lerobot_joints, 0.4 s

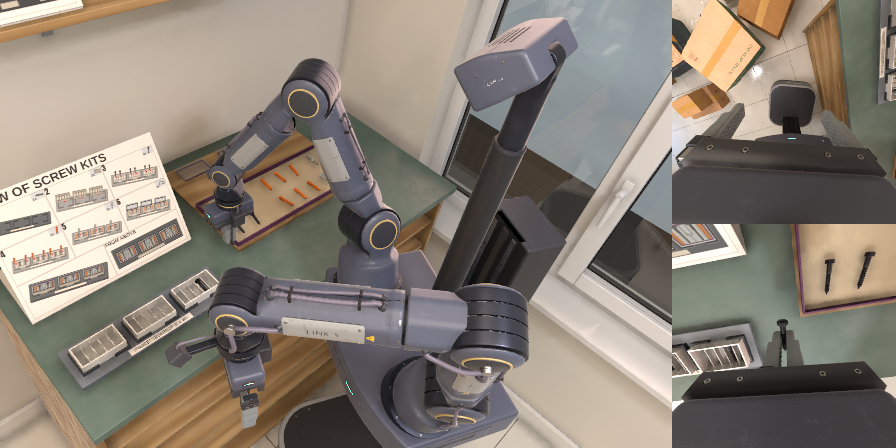R joints -7 24 -49 118 3 33 30, 327 -403 86, 0 0 -100, -94 -35 0, 7. L joints -25 19 0 89 -18 81 29, 429 118 318, 0 0 -100, 0 -100 0, 110. Torso joints 584. Base. Camera 535 535 1135, -33 -62 -71, -93 34 13
{"right_j1.pos": -7.0, "right_j2.pos": 23.7, "right_j3.pos": -48.8, "right_j4.pos": 118.1, "right_j5.pos": 2.8, "right_j6.pos": 33.2, "right_j7.pos": 30.0, "right_grip.pos": 6, "left_j1.pos": -25.1, "left_j2.pos": 18.7, "left_j3.pos": -0.3, "left_j4.pos": 89.4, "left_j5.pos": -18.3, "left_j6.pos": 81.0, "left_j7.pos": 29.1, "left_grip.pos": 100, "t1.pos": 583.6, "forward.pos": 0.0, "left.pos": 0.0, "turn_left.pos": 0.0}

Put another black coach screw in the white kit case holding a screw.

{"right_j1.pos": -16.3, "right_j2.pos": 33.0, "right_j3.pos": -44.3, "right_j4.pos": 110.9, "right_j5.pos": 6.1, "right_j6.pos": 36.5, "right_j7.pos": 40.4, "right_grip.pos": 5, "left_j1.pos": -25.0, "left_j2.pos": 18.7, "left_j3.pos": -0.3, "left_j4.pos": 89.5, "left_j5.pos": -18.3, "left_j6.pos": 81.0, "left_j7.pos": 29.1, "left_grip.pos": 100, "t1.pos": 583.6, "forward.pos": 0.0, "left.pos": 0.0, "turn_left.pos": 0.0}
